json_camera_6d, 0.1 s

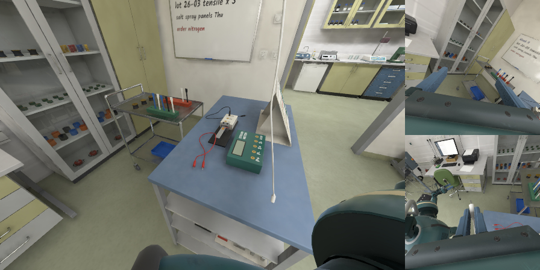R 65 -280 152, -82 45 36, 4 -58 81, 11. L -530 168 182, -42 -48 77, 85 -50 15, 110. Base. Head -18 36. Camera 484, 0 -81 -59
{"right": {"position": [0.065, -0.280, 0.152], "rotation": [-0.576, -0.677, -0.459, 0.036, -0.581, 0.813], "gripper": 0.011}, "left": {"position": [-0.530, 0.168, 0.182], "rotation": [-0.311, -0.725, -0.614, 0.855, -0.496, 0.152], "gripper": 0.110}, "base": [0.000, 0.000, 0.000], "head": [-0.315, 0.629]}

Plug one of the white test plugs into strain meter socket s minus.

{"right": {"position": [0.065, -0.280, 0.152], "rotation": [-0.575, -0.677, -0.459, 0.036, -0.581, 0.813], "gripper": 0.000}, "left": {"position": [-0.530, 0.168, 0.182], "rotation": [-0.311, -0.725, -0.614, 0.854, -0.497, 0.153], "gripper": 0.110}, "base": [-0.002, -0.001, 0.038], "head": [-0.317, 0.629]}
